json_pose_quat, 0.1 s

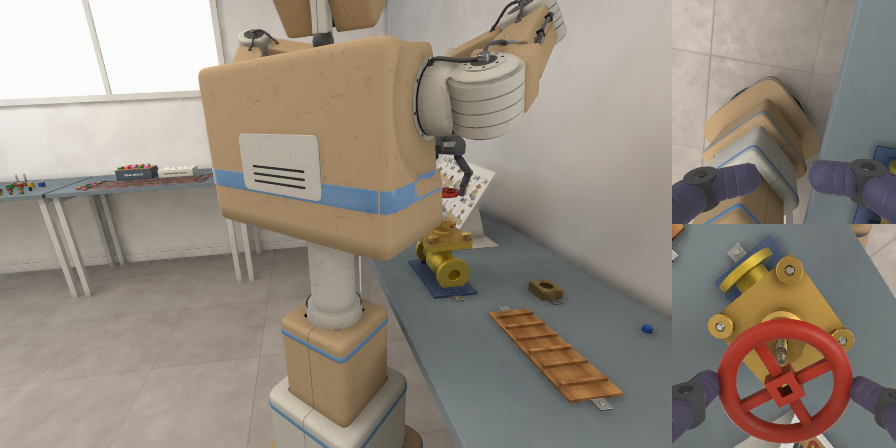R 384 -89 267, 0 0 -100, -8 100 0, 76, tips 0 -46 146, 0 46 146. L 327 252 317, 0 0 -100, 84 -54 0, 25, tips 0 21 130, 0 -20 131. Base. Camera -495 -431 504, 72 60 -34, 63 -78 -5
{"right": {"position": [0.384, -0.089, 0.267], "rotation": [0.001, -0.042, 0.999, 0.000], "gripper": 0.076, "thumb": [0.000, -0.046, 0.146], "index": [0.000, 0.046, 0.146]}, "left": {"position": [0.327, 0.252, 0.317], "rotation": [0.000, 0.877, 0.480, -0.002], "gripper": 0.025, "thumb": [0.000, 0.021, 0.130], "index": [0.000, -0.020, 0.131]}, "base": [0.000, 0.000, 0.000]}

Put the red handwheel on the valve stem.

{"right": {"position": [0.383, -0.092, 0.267], "gripper": 0.061, "thumb": [0.000, -0.016, 0.140], "index": [0.000, 0.002, 0.135]}, "left": {"position": [0.327, 0.251, 0.317], "rotation": [-0.001, 0.877, 0.480, -0.002], "thumb": [0.000, 0.022, 0.130], "index": [0.000, -0.020, 0.130]}}
